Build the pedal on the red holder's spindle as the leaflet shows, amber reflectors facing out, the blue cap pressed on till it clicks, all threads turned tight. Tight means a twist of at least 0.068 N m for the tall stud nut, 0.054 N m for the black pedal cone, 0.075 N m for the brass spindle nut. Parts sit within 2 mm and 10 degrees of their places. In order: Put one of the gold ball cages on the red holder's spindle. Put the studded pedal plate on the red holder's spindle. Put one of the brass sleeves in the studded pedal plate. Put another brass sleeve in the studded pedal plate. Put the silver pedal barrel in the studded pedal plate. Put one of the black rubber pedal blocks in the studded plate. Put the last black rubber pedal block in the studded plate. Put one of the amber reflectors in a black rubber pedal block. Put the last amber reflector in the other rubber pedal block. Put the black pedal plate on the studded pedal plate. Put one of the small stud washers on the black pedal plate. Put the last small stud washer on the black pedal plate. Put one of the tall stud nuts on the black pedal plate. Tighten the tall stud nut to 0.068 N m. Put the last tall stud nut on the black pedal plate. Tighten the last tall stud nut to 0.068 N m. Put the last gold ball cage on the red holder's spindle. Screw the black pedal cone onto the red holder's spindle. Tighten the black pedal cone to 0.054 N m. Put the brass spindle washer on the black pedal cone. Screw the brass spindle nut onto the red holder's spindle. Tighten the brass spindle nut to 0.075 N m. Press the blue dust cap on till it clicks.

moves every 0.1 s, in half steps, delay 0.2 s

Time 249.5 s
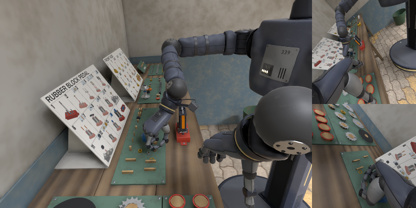C525 R495607385500600500417500445002t518534606i519557608m507545565r490542559l478541553e515536477 L534579322499600500521500402096t515512623i521394624m504394625r487393622l472396602e605565293

R545422538501506498500e508452536
R549424542501506498500t500503499i501497499e511454540
R550428545501506498500l500500499
R551440546501506498500t500504499i501496498m500501499
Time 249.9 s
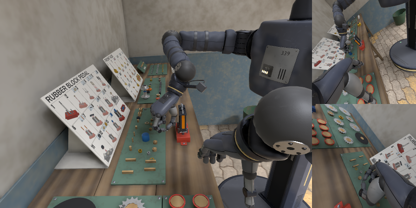C525 R503592392500600500414500448001t518534606i519557608m507544567r490541560l479541555e516527485 L534579322499600500521500402096t515512623i521394624m504394625r487393622l472396602e605566293

R551458543501506498500r499501499
R543482536t500505498i500495498m500501498r499501498l500500499
R534502528501502498500
R518514516500502500500l500501499
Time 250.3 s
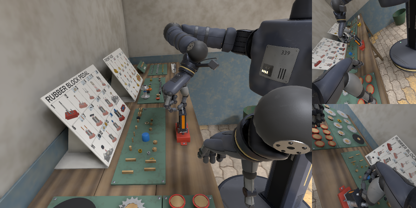C525 R514579402500600500412500452001t518534607i519556608m507544566r490541559l479541554e519520493 L534579323499600500521500402096t515512623i521394624m504394625r487393622l472396602e605565293

R507518507t500504498i501496497e500502500
R502512501t500503499i501497498m500499501r500500501l501500500
Rm500499502l501499501
Rr500500502
